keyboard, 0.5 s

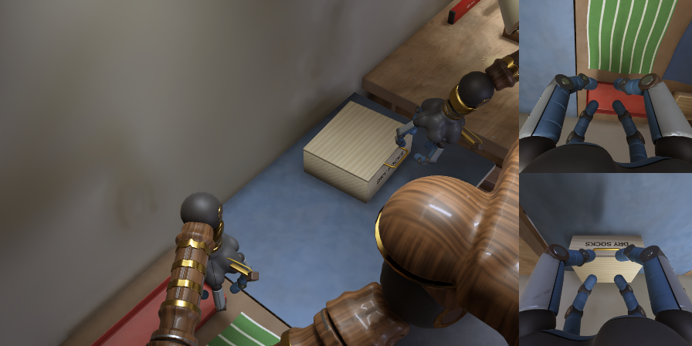R 336 1291 1248, -35 90 28, -94 -31 -16, 58, tips 0 -39 179, 38 0 179, 0 39 179, -39 0 179. L -180 1273 798, 0 100 0, 18 0 -98, 48, tips 0 34 179, 34 0 179, 0 -34 179, -33 0 179. Base. Camera 1471, -5 74 67, 100 7 0

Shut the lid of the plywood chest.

R> d4 r27 s4 k3 l4 x1 L> s1
